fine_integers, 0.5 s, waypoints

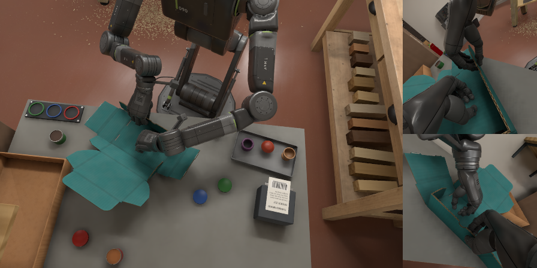R 446 -9 49, 1 0 -100, 100 9 1, 0, tips 16 44 122, 20 57 124, 4 55 124, -13 53 121, -27 56 109. L 520 56 16, 1 0 -100, 0 100 0, 13, tips 17 -34 123, 21 -61 124, 3 -62 124, -12 -65 121, -28 -67 109. Base. Camera 776 340 1009, -36 -13 -92, -44 90 4
44562,-925,4943,21078,23179,160,0,1556,4414,12193,1995,5716,12433,438,5544,12351,-1296,5279,12122,-2713,5558,10924,52032,5581,1646,24,31364,-17,1259,1677,-3407,12304,2079,-6096,12409,337,-6236,12443,-1244,-6492,12145,-2754,-6674,10945,0,0,0

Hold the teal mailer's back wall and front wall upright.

44607,-1013,4472,21096,23225,1,9600,1426,-3318,10909,2085,12972,10686,352,12626,11092,-1444,12378,10996,-3239,11211,9682,51959,5675,740,47,31400,-3,1467,1577,-3304,12321,2077,-6158,12421,355,-6341,12454,-1247,-6563,12148,-2736,-6675,10942,1,-9,-1
